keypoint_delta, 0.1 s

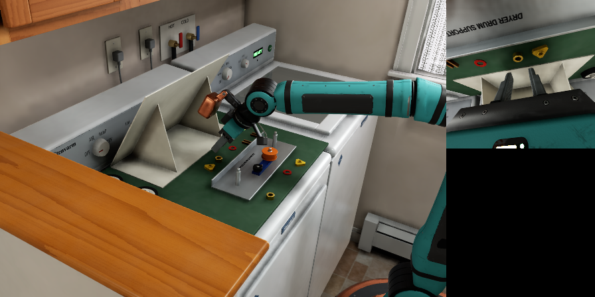R 10 675 1171, -50 83 26, -46 0 -89, 33. Camera 743, 2 51 86, 100 -3 0

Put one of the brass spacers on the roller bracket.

R500508499
